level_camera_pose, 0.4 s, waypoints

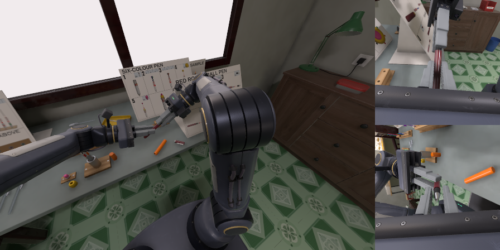R -106 355 367, -75 57 -35, 43 81 40, 19. L -148 377 348, 87 26 41, 42 0 -91, 12. Base. Camera 527, 0 71 70, 100 0 0
R473589342425557465543581540019 L463594337587526541542500409012 B500500500

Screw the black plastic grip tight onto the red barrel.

R474589342425556465531576558026 L463594337588526540542500409000
